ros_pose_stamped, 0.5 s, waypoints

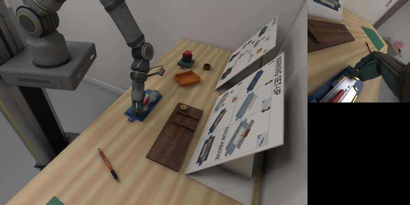R 436 -147 38, 2 -1 -100, -16 -99 1, 2, tips 20 33 102, 18 44 104, 3 52 105. Camera 512 -653 539, -3 74 -67, 100 8 4
pose: {position: {x: 0.4361, y: -0.1470, z: 0.0381}, orientation: {x: 0.997, y: -0.078, z: 0.011, w: 0.006}}
gripper: {position: 0.0021}
thumb: {thumb_x: 0.0202, thumb_y: 0.0333, thumb_z: 0.1025}
index: {index_x: 0.0179, index_y: 0.0441, index_z: 0.1037}
middle: {middle_x: 0.0032, middle_y: 0.0517, middle_z: 0.1049}

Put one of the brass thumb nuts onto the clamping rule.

pose: {position: {x: 0.4279, y: -0.1437, z: 0.0359}, orientation: {x: 0.720, y: -0.694, z: -0.001, w: -0.001}}
gripper: {position: 0.0000}
thumb: {thumb_x: 0.0140, thumb_y: 0.0395, thumb_z: 0.1004}
index: {index_x: 0.0168, index_y: 0.0393, index_z: 0.1018}
middle: {middle_x: 0.0033, middle_y: 0.0477, middle_z: 0.1036}
